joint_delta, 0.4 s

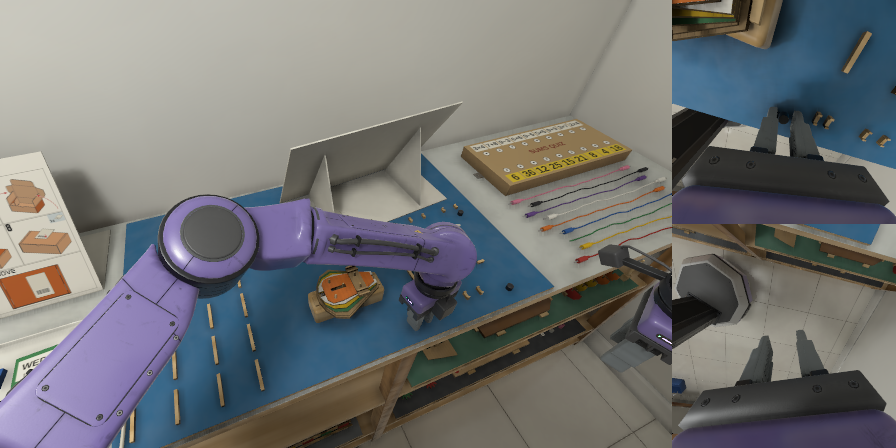R joints 145 103 45 128 40 131 -67, 359 -400 146, 0 0 -100, 74 -67 0, 35. L joints 100 -13 62 68 -46 -79 -48, 456 -140 25, 0 0 -100, 57 -82 0, 21. Torso joints 726. Base. Camera 130 5 623, 69 4 -72, 6 -100 0

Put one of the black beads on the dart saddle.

L522511506516516490518479 B500500500
